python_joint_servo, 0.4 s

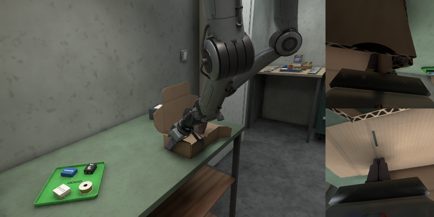R joints -10 14 -32 72 2 -45 34, 316 -182 19, 25 -1 -97, 1 100 0, 6. L joints -10 -4 -39 57 32 -16 16, 333 43 31, 61 0 -80, 1 100 1, 15. Torso joints 773. Base. Camera -206 640 483, 66 -68 -32, -73 -68 -6
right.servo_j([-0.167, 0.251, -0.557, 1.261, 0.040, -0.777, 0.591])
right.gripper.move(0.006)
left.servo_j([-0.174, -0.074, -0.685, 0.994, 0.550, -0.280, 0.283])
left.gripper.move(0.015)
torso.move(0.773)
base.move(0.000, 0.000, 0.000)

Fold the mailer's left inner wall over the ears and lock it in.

right.servo_j([-0.168, 0.252, -0.555, 1.264, 0.039, -0.779, 0.591])
right.gripper.move(0.000)
left.servo_j([-0.175, -0.076, -0.685, 0.993, 0.554, -0.272, 0.282])
left.gripper.move(0.014)
